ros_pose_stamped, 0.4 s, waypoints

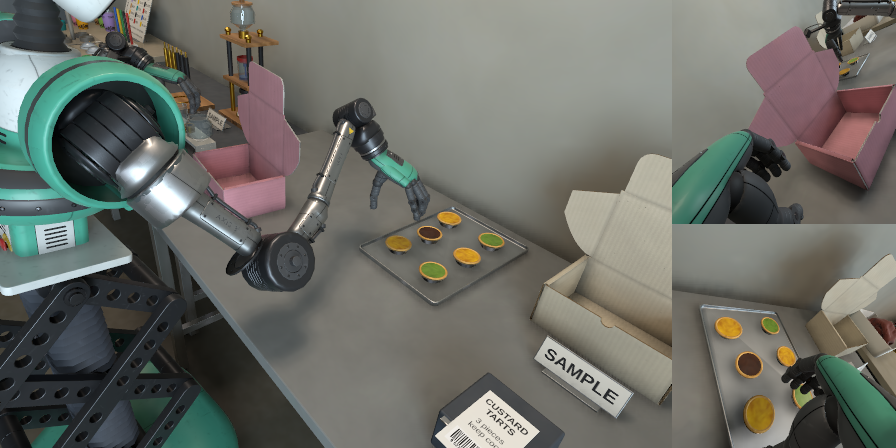R 556 -335 109, 0 -1 -100, 53 -85 1, 78, tips 15 0 125, 21 93 125, 4 93 125, -13 94 122, -27 93 108. L 430 304 170, 12 -28 -95, -67 68 -29, 40, tips 14 -19 124, 21 -74 125, 4 -74 125, -13 -75 121, -28 -76 109. Base. Camera -153 -807 594, 63 56 -54, 70 -72 5
right_pose: {position: {x: 0.5561, y: -0.3352, z: 0.1091}, orientation: {x: 0.961, y: 0.278, z: 0.001, w: 0.004}}
right_gripper: {position: 0.0782}
right_thumb: {thumb_x: 0.0149, thumb_y: 0.0001, thumb_z: 0.1246}
right_index: {index_x: 0.0211, index_y: 0.0934, index_z: 0.1253}
right_middle: {middle_x: 0.0040, middle_y: 0.0934, middle_z: 0.1252}
right_ring: {ring_x: -0.0128, ring_y: 0.0939, ring_z: 0.1219}
right_little: {little_x: -0.0269, little_y: 0.0933, little_z: 0.1077}
left_pose: {position: {x: 0.4301, y: 0.3042, z: 0.1701}, orientation: {x: -0.368, y: 0.917, z: -0.156, w: 0.003}}
left_gripper: {position: 0.0398}
left_thumb: {thumb_x: 0.0145, thumb_y: -0.0195, thumb_z: 0.1244}
left_index: {index_x: 0.0207, index_y: -0.0741, index_z: 0.1255}
left_middle: {middle_x: 0.0041, middle_y: -0.0744, middle_z: 0.1252}
left_ring: {ring_x: -0.0126, ring_y: -0.0748, ring_z: 0.1211}
left_little: {little_x: -0.0276, little_y: -0.0765, little_z: 0.1091}
base: {forward: 0.0000, left: 0.0000, turn_left: 0.000}

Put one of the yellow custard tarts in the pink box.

right_pose: {position: {x: 0.5640, y: -0.3456, z: 0.0206}, orientation: {x: 0.922, y: 0.386, z: 0.000, w: -0.001}}
right_gripper: {position: 0.0784}
right_thumb: {thumb_x: 0.0149, thumb_y: 0.0002, thumb_z: 0.1246}
right_middle: {middle_x: 0.0040, middle_y: 0.0930, middle_z: 0.1250}
right_ring: {ring_x: -0.0128, ring_y: 0.0934, ring_z: 0.1217}
right_little: {little_x: -0.0273, little_y: 0.0950, little_z: 0.1069}
left_pose: {position: {x: 0.4301, y: 0.3041, z: 0.1700}, orientation: {x: -0.368, y: 0.917, z: -0.156, w: 0.003}}
left_thumb: {thumb_x: 0.0146, thumb_y: -0.0195, thumb_z: 0.1244}
left_index: {index_x: 0.0206, index_y: -0.0744, index_z: 0.1249}
left_middle: {middle_x: 0.0042, middle_y: -0.0749, middle_z: 0.1244}
left_little: {little_x: -0.0276, little_y: -0.0766, little_z: 0.1091}
base: {forward: -0.0001, left: 0.0002, turn_left: 0.000}
